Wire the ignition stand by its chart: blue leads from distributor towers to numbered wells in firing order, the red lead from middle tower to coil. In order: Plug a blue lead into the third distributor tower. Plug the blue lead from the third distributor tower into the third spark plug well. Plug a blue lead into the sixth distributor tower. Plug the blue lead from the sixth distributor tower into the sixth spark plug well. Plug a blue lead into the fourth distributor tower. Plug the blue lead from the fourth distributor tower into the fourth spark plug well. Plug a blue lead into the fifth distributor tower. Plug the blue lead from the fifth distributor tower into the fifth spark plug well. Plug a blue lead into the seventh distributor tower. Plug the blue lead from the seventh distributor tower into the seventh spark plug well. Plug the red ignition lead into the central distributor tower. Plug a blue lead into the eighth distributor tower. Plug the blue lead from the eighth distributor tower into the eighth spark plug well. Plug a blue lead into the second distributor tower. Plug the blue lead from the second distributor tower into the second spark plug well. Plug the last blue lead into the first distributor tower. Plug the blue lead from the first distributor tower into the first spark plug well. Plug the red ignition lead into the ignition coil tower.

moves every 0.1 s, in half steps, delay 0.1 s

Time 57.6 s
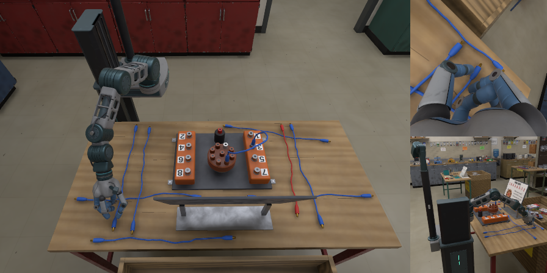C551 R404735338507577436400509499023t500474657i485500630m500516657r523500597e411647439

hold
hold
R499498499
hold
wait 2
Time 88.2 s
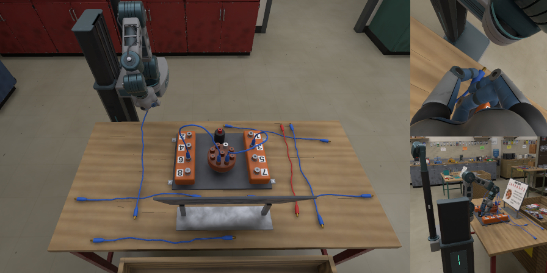C551 R432696461497589546599509488009t500487659i485500630m500515658r523500597e428607493

R506390514462504502500
R510390513458506500500
R516392513455508498500
R520396511452512495500e471542589
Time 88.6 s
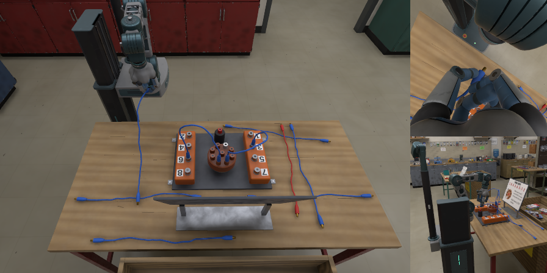C551 R434673463497599517598506482009t500487659i485500630m500515658r523500597e425610521

R528402508450514491500e484544577
R540410505450516485500e489542565
R557422499453518476500e491536552
R572438492457518472500e492528543
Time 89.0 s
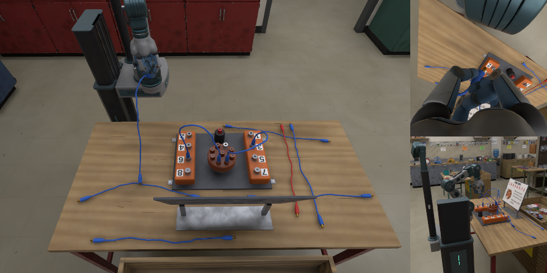C551 R441654463505598480595490472009t500487659i485500630m500515658r523500597e421620538

R589464484464514471500
R599488476471510472500
R602512471477502478500
R602528468479496485500
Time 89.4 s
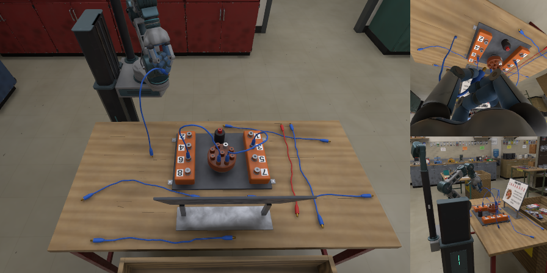C551 R460647458520588456588465469009t500487659i485500630m500515658r523500597e421624545

R597540467480492492500
R594550464480488497500
R590556462480484503500
R584560460479482507500
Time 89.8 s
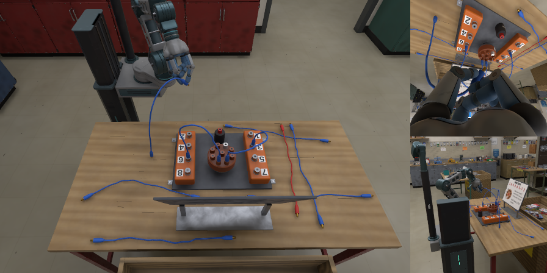C551 R480656450526580446588458480009t500487659i485500630m500515658r523500597e427620547

R583564458477482512500
R580568458478482517500
R577570455476482521500
R576568454476480524500
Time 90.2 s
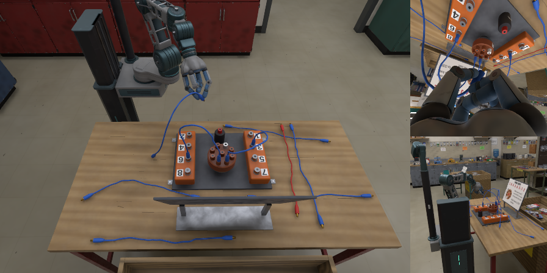C551 R497669441525575439594466497009t500487659i485500630m500515658r523500597e435611539

R573570451476480527500
R572570450478482529500
R569572447479484530500
R566572444480486528500
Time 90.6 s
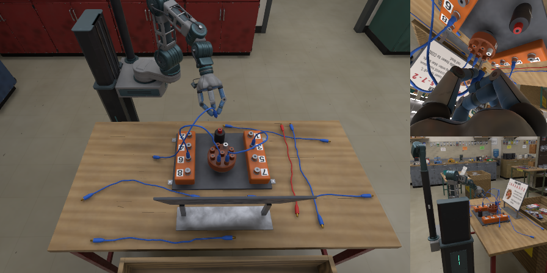C551 R512683430519569431598486513009t500487659i485500630m500515658r523500597e453606523

R563572439483488526500
R559570434487490521500
R547558429492494514500
R536546426496496507500
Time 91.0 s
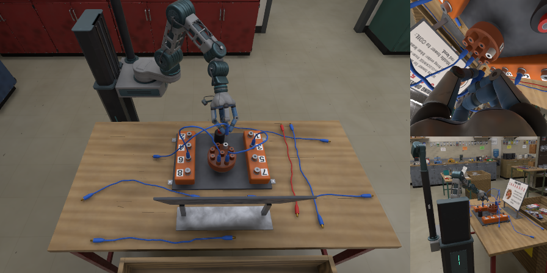C551 R524697416513565426598505521010t500487659i485500630m500515658r523500597e474612507

R522532429
R512522439
R507514450
R505510463
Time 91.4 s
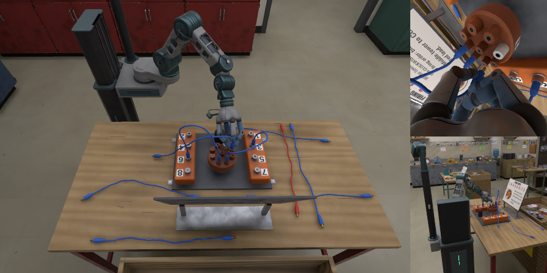C551 R529703403512565425597507522009t500487659i485500630m500515658r523500597e482619495

R503506477
hold
hold
hold
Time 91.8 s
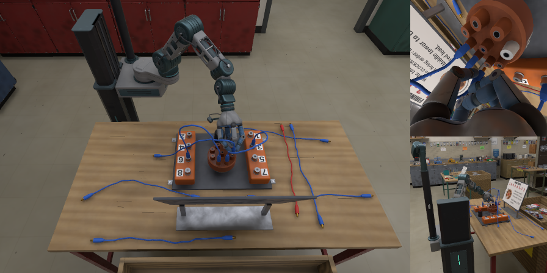C551 R529704399513565425597507522009t500487659i485500630m500515658r523500597e483622491

hold
R499508501499502499500
R499512501
R500514503
R499514501
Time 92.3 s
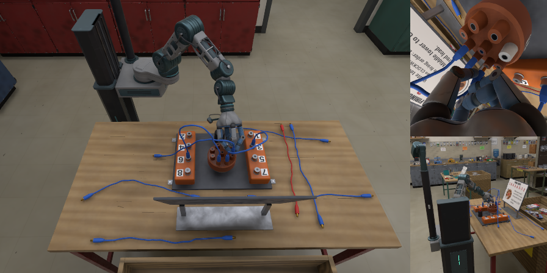C551 R529705399513564424598506521009t500487659i485500630m500515658r523500597e484622491

R500514500
R500512500
R500510500501500499500
hold
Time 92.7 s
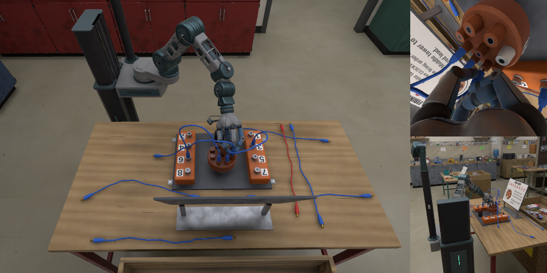C551 R529707399513564424598506521009t500487659i485500630m500515658r523500597e485623491

hold
hold
R500502500
hold
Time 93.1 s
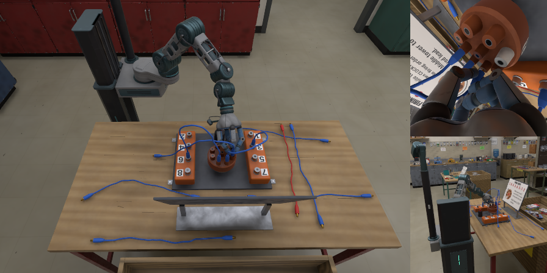C551 R529708399513564424598505521009t500487659i485500630m500515658r523500597e485623491

R500504500
R500510500
R500516500
R500522500
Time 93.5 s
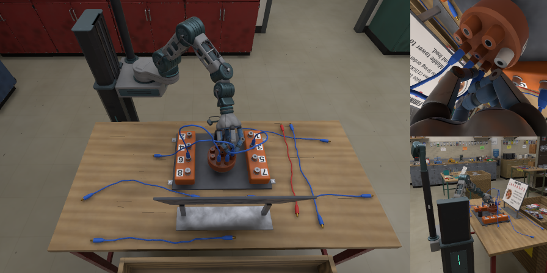C551 R529708399513564424598505521009t500487659i485500630m500515658r523500597e485623490

R500528500
R500532500
R500526500
R499518501
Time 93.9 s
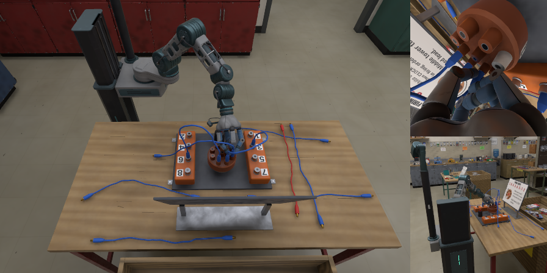C551 R529710399513563424598505521009t500487659i485500630m500515657r523500597e486624490

hold
hold
R500506500
R500498500
R500498500
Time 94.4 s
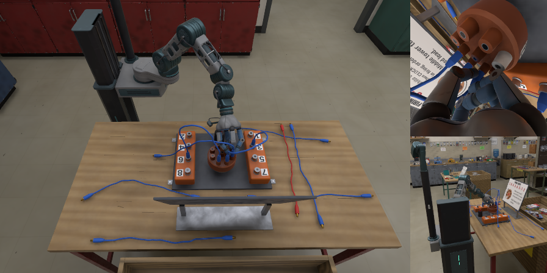C551 R529710399513564424598505521009t500487659i485500630m500515657r523500597e486624490

R499498501
hold
hold
Rt500490498m500507499
hold
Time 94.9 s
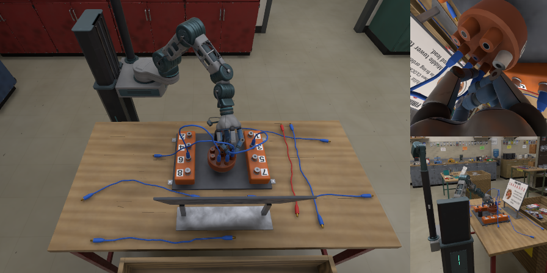C551 R529710399513564425598505521010t500487659i485500630m500516658r523500597e485624490

Rt500490498m500507499
Rt500487499m500505500
Rt500492501m500500501
Rt500497501m500498501
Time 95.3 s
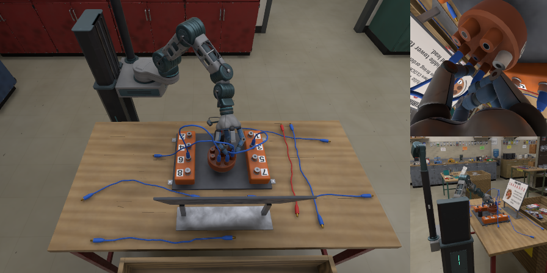C551 R529710399513564425598505521030t500473656i485500630m500523657r523500597e485623490

hold
Rt500503500
Rm500499500
hold
hold
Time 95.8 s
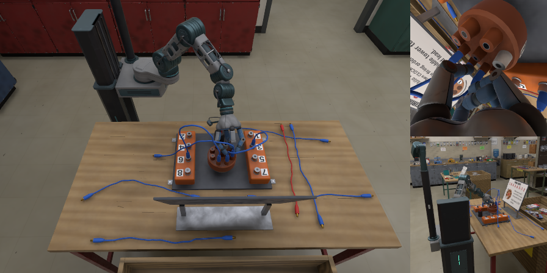C551 R529710399513564425598505521028t500474657i485500630m500520657r523500597e485623490

R499498507
R497496517
R495492528
R493488538
R491484552
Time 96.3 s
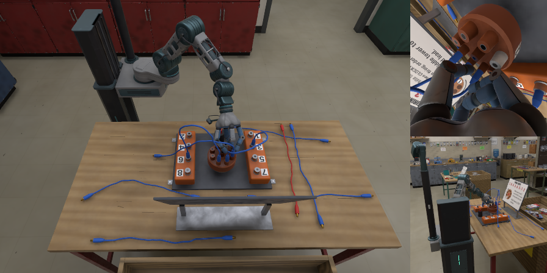C551 R528709402513564425598505521028t500474657i485500630m500520657r523500597e484622492

R489486562
R496510575500504500500
R504536582501508496500
R498544591504516490500
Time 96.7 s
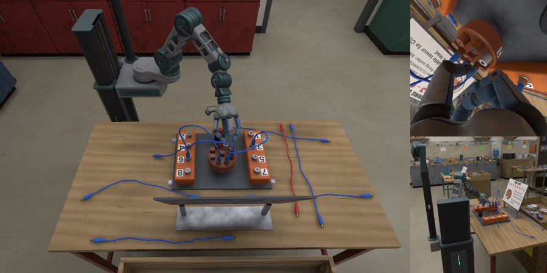C551 R527707415513564424598505521027t500474657i485500630m500520657r523500597e483618501

R481536591507528482500
R458516577508542474500
R441496557508552469500
R428478536508558469500
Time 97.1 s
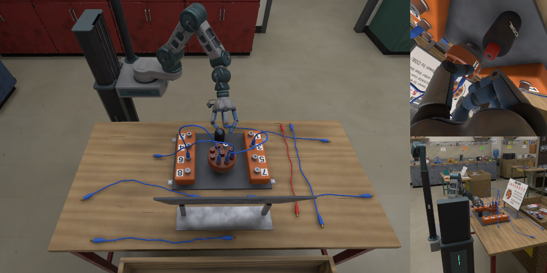C551 R523714433507566425600491502027t500474657i485500630m500520657r523500597e488618512

R422468519507562470500
R425464508505564472500
R426460501503564475500
R428458496500564475500
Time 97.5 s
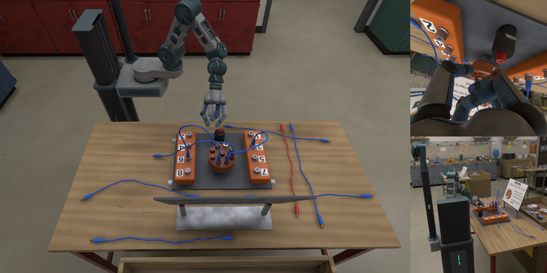C551 R508709439491569428587470460027t500474657i485500630m500520657r523500597e481613519

R429458495498566476500
R432460495498568479500
R438462495498570479500
R443466498497570477500
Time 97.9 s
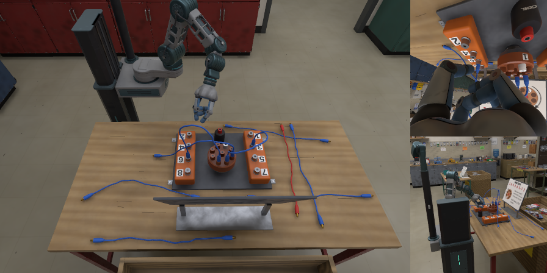C551 R492700439471572437553457427027t500474657i485500630m500520657r523500597e477611520

R448468499497570475500
R453468502500568469500
R456468502501566465500
R455466500504564462500
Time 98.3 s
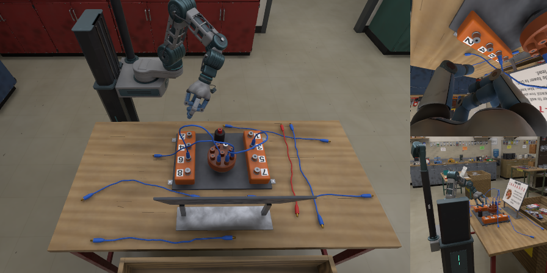C551 R481693440458578454502450414027t500474657i485500630m500520657r523500597e475611518

R455464500505562460500
R453458496508560457500
R450454493510558459500
R445450491512558459500
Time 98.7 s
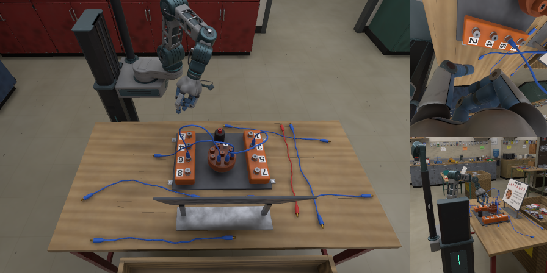C551 R472686441466590474450459423027t500474657i485500630m500520657r523500597e466609516

R442446491512558459500
R435438489512556462500
R431434491514552466500
R428434496514542474500
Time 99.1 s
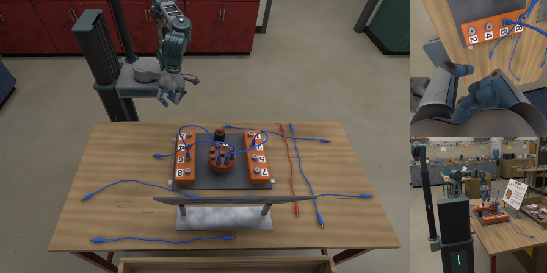C551 R460675440487599491415484451027t500474657i485500630m500520657r523500597e457607514

R432438503510530482500
R458460503
R484486502503504497500
hold
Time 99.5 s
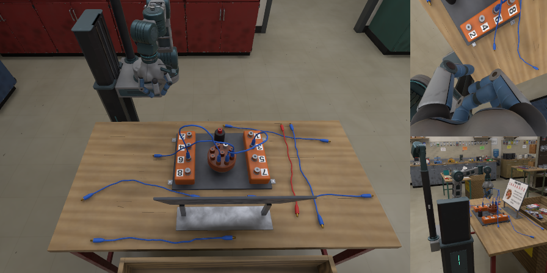C551 R448663441500600499404499471027t500474657i485500630m500520657r523500597e451607512

hold
hold
hold
hold
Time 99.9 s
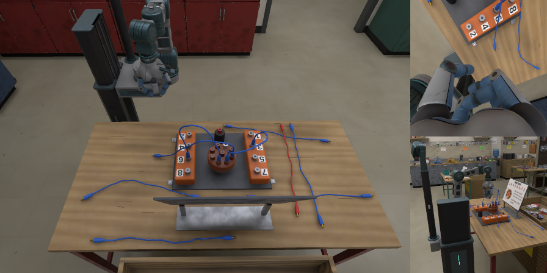C551 R448663441500600500404500471027t500474657i485500630m500520657r523500597e451607511

B504500501
B513500503
B523500506
B531500509
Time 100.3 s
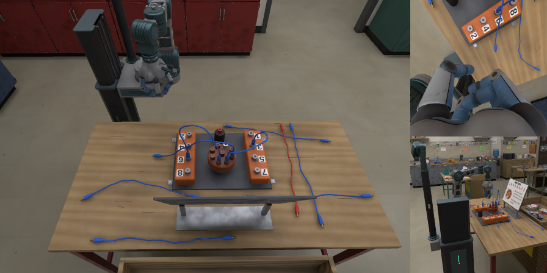C551 R450663441500600500404500471027t500474657i485500630m500520657r523500597e454607511

B539500512
B547501514
B554501515
B559501515
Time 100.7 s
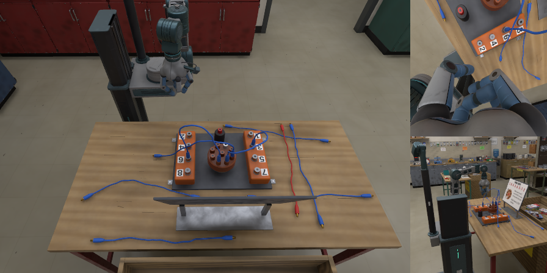C551 R474663444500600500406500467027t500474657i485500630m500520657r523500597e471607513

B563501515
B566501517
B568501518
B568501518
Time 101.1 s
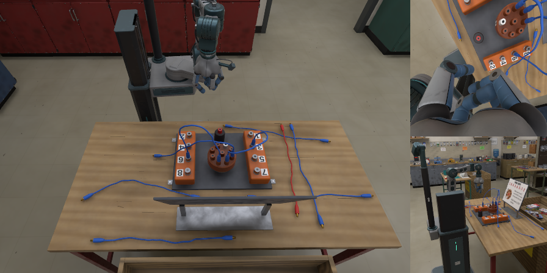C551 R507663448500600500407500463027t500474657i485500630m500520657r523500597e500607518

B567501518
B565501517
B562501516
B558501515
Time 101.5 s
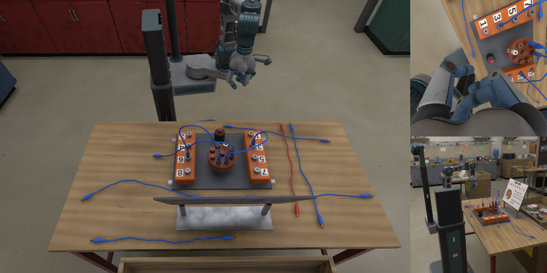C551 R541663455500600500409500457027t500474657i485500630m500520657r523500597e530607524

B552501513
B545501511
B537501509
B528500507
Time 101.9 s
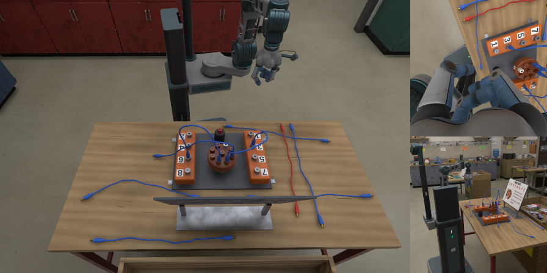C551 R566663462500600500411500454027t500474657i485500630m500520657r523500597e554607531

B519500504
B511500502
B505500499
B505500492
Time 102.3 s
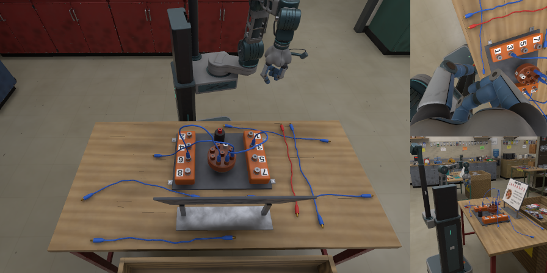C551 R574663464500600500412500453027t500474657i485500630m500520657r523500597e563607533

B509500484
B515500474
R501500499 B521500466
B526499458
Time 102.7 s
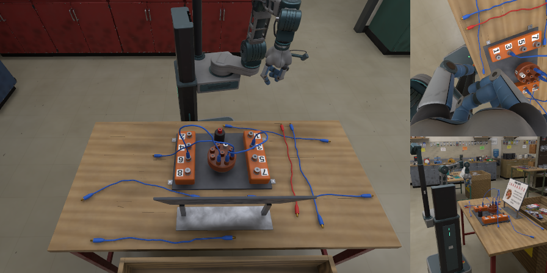C551 R574663461500600500409500458027t500474657i485500630m500520657r523500597e566607532

B531499450
B535498444
B539498438
B542497433
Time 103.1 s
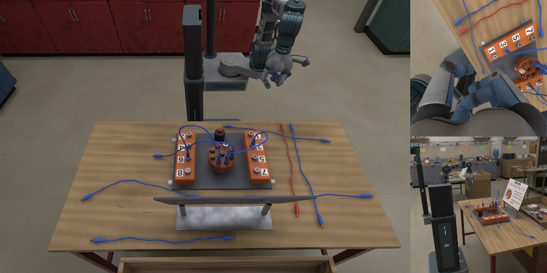C551 R573663453500600500404500473027t500474657i485500630m500520657r523500597e576607525

B545497428
R499500499 B548497425
B550496422
B551496419
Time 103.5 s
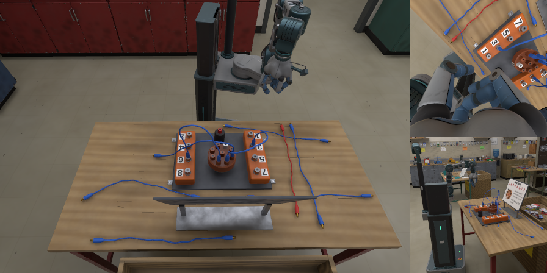C551 R571663444500600500400500491027t500474657i485500630m500520657r523500597e589607512

R500500500500502500500 B552496419
R500500500 B552496420
B552496420
B551496422
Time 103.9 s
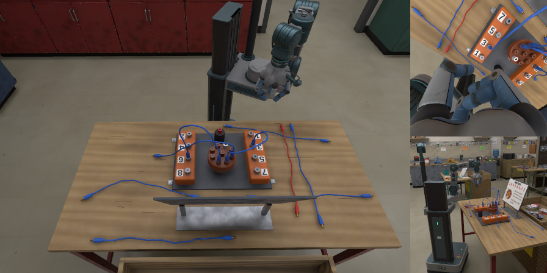C551 R565663432500600500402500520027t500474657i485500630m500520657r523500597e600607495

B549496424
B546496428
B544497433
R500500500 B541497439
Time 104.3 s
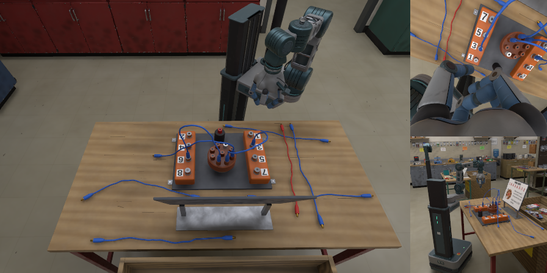C551 R557663424500600500410500543027t500474657i485500630m500520657r523500597e606607477

B537497443
B533498449
B528498458
B523498465
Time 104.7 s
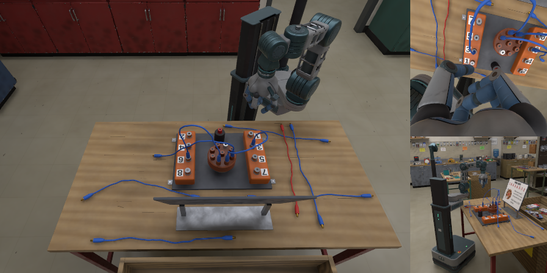C551 R551663419500600500418500557027t500474657i485500630m500520657r523500597e608607462

R500500500 B518499472
R500500500500498500500 B513499481
B508499488
R501498501
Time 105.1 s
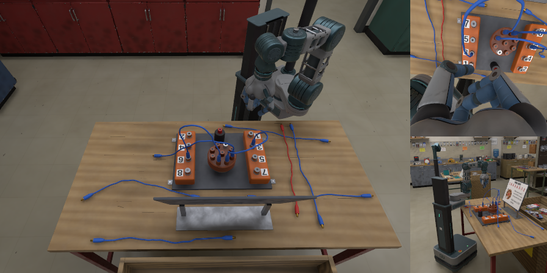C551 R548663417500600500422500563027t500474657i485500630m500520657r523500597e608607454

hold
hold
hold
R477502469500500497500e459500488 B500500500
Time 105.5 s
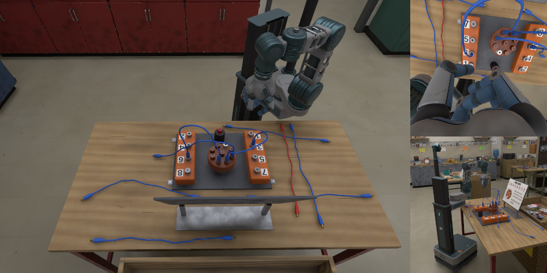C551 R549663417500600500422500563027t500474657i485500630m500520657r523500597e608607454

R450502440501498496500e416504474
R429508424506498491500e389510459
R423508424506498489500e383522439
R420516441506498489500
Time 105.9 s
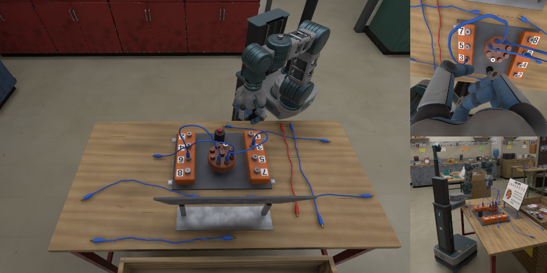C551 R538665405504600503422501562027t500474657i485500630m500520657r523500597e594608450

R416534454504500487500
R423542470501500490500
R440540481
R467524490499500499500
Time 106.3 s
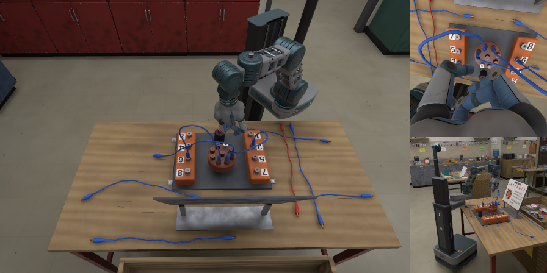C551 R522672397512599506422506562027t500474657i485500630m500520657r523500597e572616437

hold
hold
hold
hold
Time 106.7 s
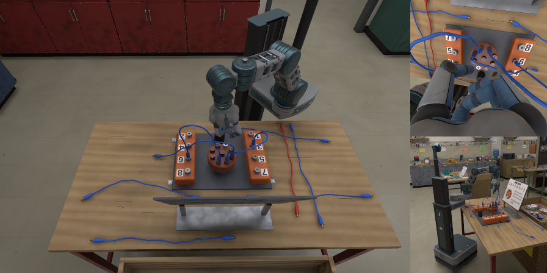C551 R520674396513599506422507562027t500474657i485500630m500520657r523500597e568618435

Rm500496500
hold
Rm500496500
hold
hold
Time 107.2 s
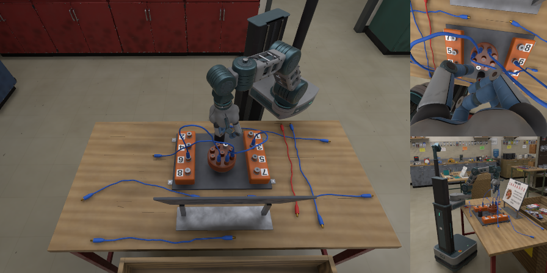C551 R519674396513599506422506562023t500474657i485500630m500516657r523500597e568618435

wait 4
R480482486500504500500
R467468473499508501500
R487478462500516500500
R522498452500522500500
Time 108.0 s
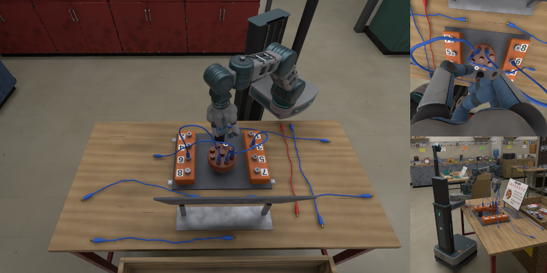C551 R517671394512599506423506563023t500474657i485500630m500516657r523500597e563620434

R528518449500518500500
R505528460500510500500
R493520479
hold
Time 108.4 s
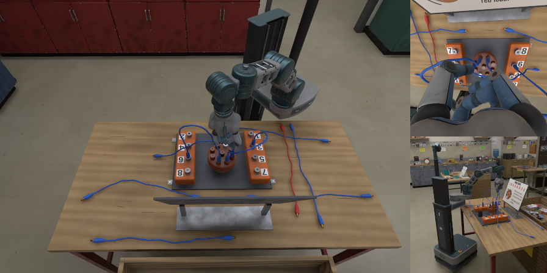C551 R519673384513599504431506573023t500474657i485500630m500516657r523500597e562625428

hold
hold
hold
R517502525503514503500
